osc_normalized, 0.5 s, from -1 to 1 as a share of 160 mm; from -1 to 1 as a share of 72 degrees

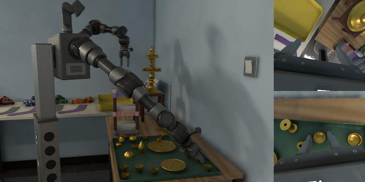R 468 -762 25, 64 -3 -77, -5 -100 0, 49. L 587 243 438, 0 0 -100, 0 -100 0, 110. Base. Camera -354 -1553 545, 50 85 -16, 86 -51 0

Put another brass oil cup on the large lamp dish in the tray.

[0.002, 0.003, 0.006, 0.000, 0.000, 0.000, 1.00, 0.000, 0.000, 0.000, 0.000, 0.000, 0.000, -1.00, 0.000, 0.000, 0.000]
